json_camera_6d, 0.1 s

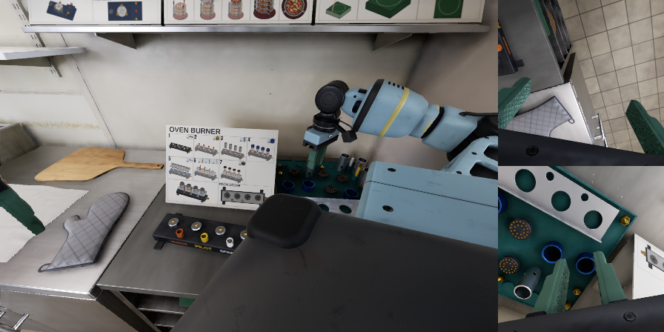R 215 -11 587, 0 81 59, -79 36 -50, 30. L -316 104 194, 0 81 59, -57 48 -66, 110. Base. Head -55 36. Camera 539, 0 -81 -59
{"right": {"position": [0.215, -0.011, 0.587], "rotation": [0.616, 0.462, -0.638, -0.788, 0.364, -0.497], "gripper": 0.030}, "left": {"position": [-0.316, 0.104, 0.194], "rotation": [0.820, 0.339, -0.462, -0.573, 0.482, -0.663], "gripper": 0.110}, "base": [0.000, 0.000, 0.000], "head": [-0.960, 0.629]}

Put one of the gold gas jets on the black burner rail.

{"right": {"position": [0.184, 0.015, 0.584], "rotation": [0.852, 0.303, -0.426, -0.523, 0.501, -0.690], "gripper": 0.029}, "left": {"position": [-0.316, 0.105, 0.194], "rotation": [0.820, 0.339, -0.462, -0.573, 0.483, -0.662], "gripper": 0.110}, "base": [0.000, 0.000, 0.000], "head": [-0.958, 0.629]}
